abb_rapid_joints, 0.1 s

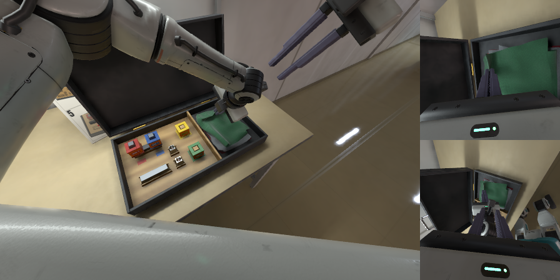R joints 111 46 -88 90 -58 81 -84, 499 -128 1091, 10 51 -85, -72 -55 -42, 30. L joints 110 -6 -126 81 82 -70 39, 575 18 868, 53 27 -81, -60 -55 -58, 2. Torso joints 308. Base. Head 6 54. Camera 142 7 1267, 58 6 -81, 10 -100 0
T_ROB_R: MoveAbsJ [111.4,46.3,-87.6,90.0,-58.4,80.7,-84.4], vmax, fine, tool0;
T_ROB_R: g_MoveTo 29.8;
T_ROB_L: MoveAbsJ [109.9,-6.4,-126.2,80.9,81.6,-70.0,39.3], vmax, fine, tool0;
T_ROB_L: g_MoveTo 2.1;
Set_torso [308.4];
Set_base [0.0,0.0,0.0];
Set_head [5.7,54.4];

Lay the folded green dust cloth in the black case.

T_ROB_L: MoveAbsJ [108.8,-5.7,-126.0,79.7,82.3,-69.2,36.9], vmax, fine, tool0;
T_ROB_L: g_MoveTo 0.0;
